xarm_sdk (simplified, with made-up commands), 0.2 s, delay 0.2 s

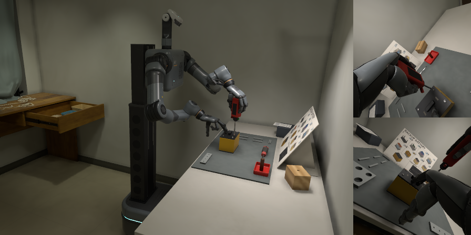R 409 -63 91, 35 -1 -94, 93 -7 35, 96, tips 17 -13 122, 29 101 125, 6 107 125, -13 40 66. L 518 -137 265, 5 3 -100, -92 39 -3, 36, tips 12 -21 123, 26 -72 125, 6 -74 125, -14 -65 120. Base. Camera 654 -1564 613, -31 91 -28, 94 33 3
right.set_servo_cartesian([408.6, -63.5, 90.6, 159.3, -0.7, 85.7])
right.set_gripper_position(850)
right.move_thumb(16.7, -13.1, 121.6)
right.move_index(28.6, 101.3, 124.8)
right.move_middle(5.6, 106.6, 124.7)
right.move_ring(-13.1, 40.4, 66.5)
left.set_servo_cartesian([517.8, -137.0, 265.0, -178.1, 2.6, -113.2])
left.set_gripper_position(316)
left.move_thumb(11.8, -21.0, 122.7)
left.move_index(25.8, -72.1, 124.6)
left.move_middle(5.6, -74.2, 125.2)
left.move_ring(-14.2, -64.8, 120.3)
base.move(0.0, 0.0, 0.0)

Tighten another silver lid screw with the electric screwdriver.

right.set_servo_cartesian([405.5, -64.7, 77.3, 162.5, -0.5, 85.9])
right.set_gripper_position(756)
right.move_thumb(16.9, -12.5, 121.6)
right.move_index(27.6, 91.1, 126.9)
right.move_middle(5.6, 97.6, 125.7)
right.move_ring(-13.2, 40.4, 66.6)
left.set_servo_cartesian([510.9, -138.5, 259.9, -178.2, 2.6, -113.2])
left.set_gripper_position(184)
left.move_thumb(18.3, -53.4, 112.0)
left.move_index(24.8, -53.1, 119.5)
left.move_middle(5.6, -61.7, 121.3)
left.move_ring(-14.2, -62.3, 119.5)
